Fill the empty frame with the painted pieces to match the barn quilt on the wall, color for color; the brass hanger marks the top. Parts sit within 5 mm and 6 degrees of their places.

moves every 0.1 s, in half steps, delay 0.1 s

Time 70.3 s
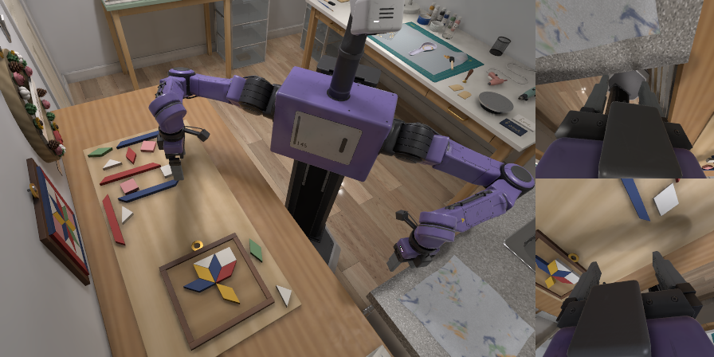C550 R445687416500600500488500599094e437663493 L612709349500600500402500482056e684661392

E498500
E483499
E457497
E424494
E391492
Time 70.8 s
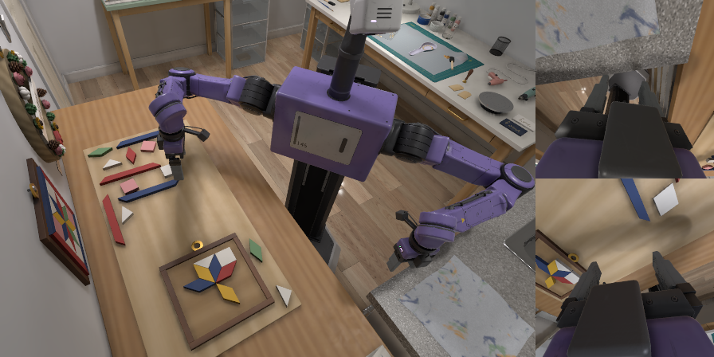C550 R445687416500600500488500599094e437664493 L612709349500600500402500482056e684661392

E364490
E346489
E338488
E341488
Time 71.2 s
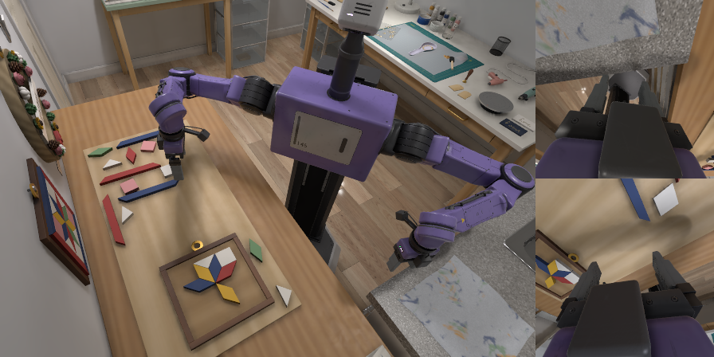C550 R445687416500600500488500599094e437664493 L612709349500600500402500482056e684661392

E355489
E379491
E411493
E447496
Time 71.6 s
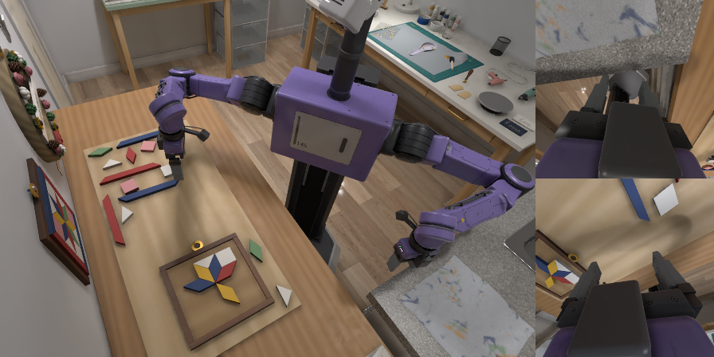C550 R445687416500600500488500599094e437663493 L612709349500600500402500482056e684661392

hold
hold
hold
hold
